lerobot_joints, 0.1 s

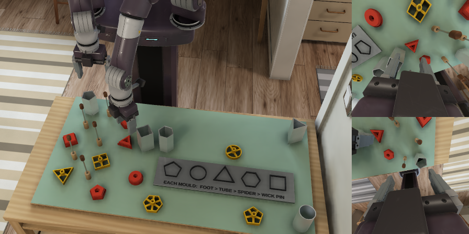R joints -19 10 20 123 0 28 19, 338 -95 1067, 0 0 -100, 0 -100 0, 94. L joints -21 41 19 88 0 33 -19, 466 35 974, -1 1 -100, -65 -76 0, 55. Torso joints 814. Base. Camera 1290 324 2018, -64 -9 -76, -14 99 0
{"right_j1.pos": -18.9, "right_j2.pos": 9.8, "right_j3.pos": 19.9, "right_j4.pos": 122.7, "right_j5.pos": -0.2, "right_j6.pos": 27.6, "right_j7.pos": 19.1, "right_grip.pos": 100, "left_j1.pos": -20.9, "left_j2.pos": 40.9, "left_j3.pos": 18.7, "left_j4.pos": 87.8, "left_j5.pos": -0.3, "left_j6.pos": 33.1, "left_j7.pos": -19.3, "left_grip.pos": 59, "t1.pos": 814.2, "forward.pos": 0.0, "left.pos": 0.0, "turn_left.pos": 0.0}

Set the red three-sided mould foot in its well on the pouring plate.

{"right_j1.pos": -18.9, "right_j2.pos": 9.8, "right_j3.pos": 19.9, "right_j4.pos": 122.7, "right_j5.pos": 0.0, "right_j6.pos": 27.6, "right_j7.pos": 18.9, "right_grip.pos": 100, "left_j1.pos": -21.4, "left_j2.pos": 45.8, "left_j3.pos": 19.8, "left_j4.pos": 84.7, "left_j5.pos": 0.2, "left_j6.pos": 29.6, "left_j7.pos": -20.2, "left_grip.pos": 59, "t1.pos": 814.2, "forward.pos": 0.0, "left.pos": 0.0, "turn_left.pos": 0.0}
